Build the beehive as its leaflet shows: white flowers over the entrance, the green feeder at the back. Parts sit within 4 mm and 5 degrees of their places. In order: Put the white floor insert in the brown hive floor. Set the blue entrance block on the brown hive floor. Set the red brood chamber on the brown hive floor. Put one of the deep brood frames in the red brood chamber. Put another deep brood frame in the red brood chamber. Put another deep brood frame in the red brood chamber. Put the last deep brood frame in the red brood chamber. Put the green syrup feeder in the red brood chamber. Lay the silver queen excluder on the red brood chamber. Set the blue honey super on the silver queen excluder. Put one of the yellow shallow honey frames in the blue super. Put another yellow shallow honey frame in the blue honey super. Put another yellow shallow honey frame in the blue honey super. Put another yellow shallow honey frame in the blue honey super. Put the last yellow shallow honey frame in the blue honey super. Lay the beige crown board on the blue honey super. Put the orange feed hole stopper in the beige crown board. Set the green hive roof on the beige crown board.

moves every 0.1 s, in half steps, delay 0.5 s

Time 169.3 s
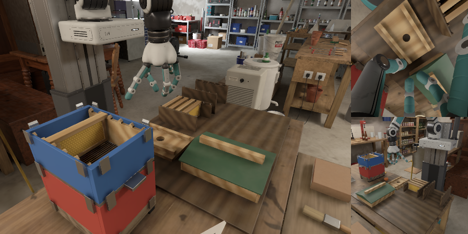C528 R491560411503600508585502448027t500478646i613463629m513517646r487518647l387464629e446417454

R550546582
R549546579
R547544575
R538536563
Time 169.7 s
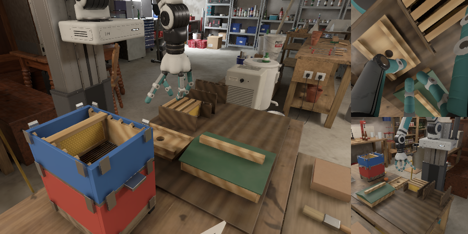C528 R502571429503600508585502447027t500478646i612464630m512517647r487517647l387464629e457421458

R527524543
R514512523
R503504509
hold
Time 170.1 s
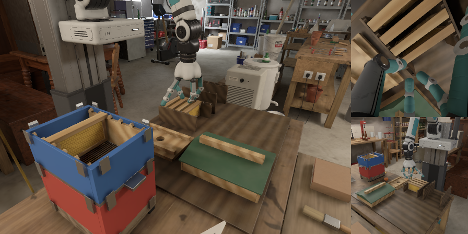C528 R513581447503600508585502447027t500478646i612464630m512517647r487517647l387464629e469427464

hold
hold
hold
R497498498
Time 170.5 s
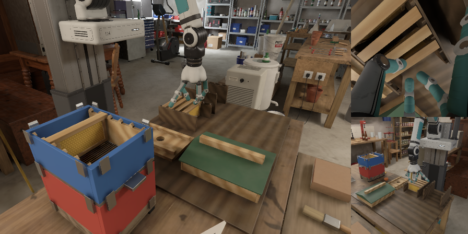C528 R519587456503600508585502447027t500478646i612464630m512517647r487517647l387464629e476432468

R496498495
hold
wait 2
R498510499
R497522498502500501500
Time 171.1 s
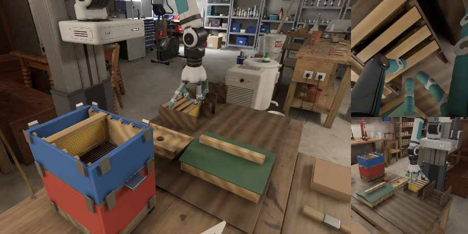C528 R519587455503600508585502447027t500478646i612464630m512517647r487517647l387464629e476432468

R497524498
R498518499
R498514499
R496514500
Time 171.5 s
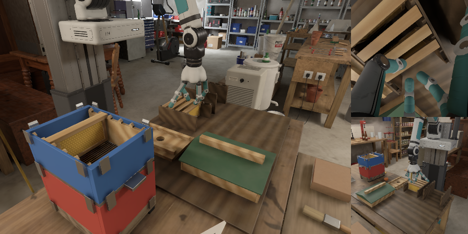C528 R519587455503600508585502447027t500478646i612464630m512517647r487517647l387464629e476432468

R496514500
R498512499
R497508501
Rt500497502
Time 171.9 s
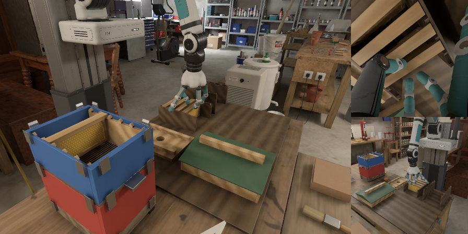C528 R519591455502600509585503447027t500478646i612464630m512517647r487517647l387464629e478436466

Rm499499500r501498500
Rm497496500r503496500
Rt500496501r503496500
Rm497496500r504495500
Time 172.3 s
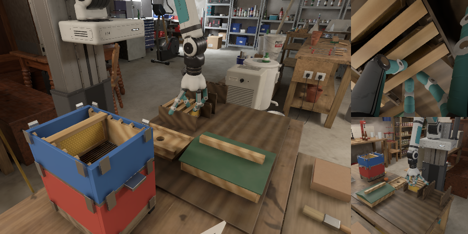C528 R519594455502600509585503447026t500480645i612464630m512517647r487517647l387464629e480438466

Rt500499501m499499499r501498499
Rt500504499i499500500m498497497r503496497l502500502
Rt500508497i496501503m496494496r504494495l505501504
Rt500509496i493502506m496492496r505492495l506502505
Ri494502505m496492496l506502505
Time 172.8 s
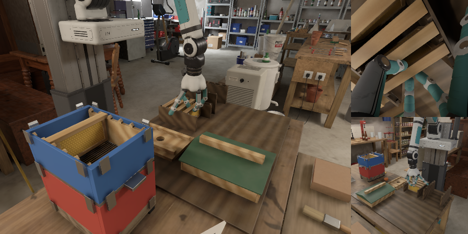C528 R519595455502600509585503447021t500481645i612464630m511515647r489515647l387464629e480439466

Ri496502503l506502505
Ri497501502m497492496r503491495l506502505
Rl506502504
Rl506502504
